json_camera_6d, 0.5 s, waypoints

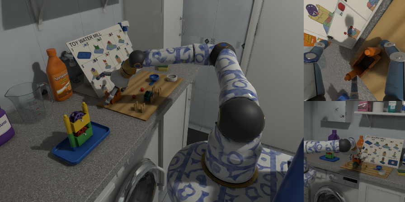R -205 -53 1023, -59 45 67, 66 75 7, 136, tips 0 -76 147, 66 38 146, -66 38 146. Base. Camera 559, -2 -84 -54
{"arm": {"position": [-0.205, -0.053, 1.023], "rotation": [0.467, -0.484, 0.740, 0.659, 0.748, 0.073], "gripper": 0.136, "thumb": [0.000, -0.076, 0.147], "index": [0.066, 0.038, 0.146], "middle": [-0.066, 0.038, 0.146]}, "base": [0.000, 0.000, 0.000]}

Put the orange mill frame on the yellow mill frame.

{"arm": {"position": [-0.205, -0.053, 1.023], "rotation": [0.461, -0.484, 0.744, 0.664, 0.744, 0.073], "gripper": 0.106, "thumb": [0.000, -0.076, 0.147], "index": [0.048, 0.028, 0.148], "middle": [-0.047, 0.027, 0.148]}, "base": [0.000, 0.000, 0.000]}
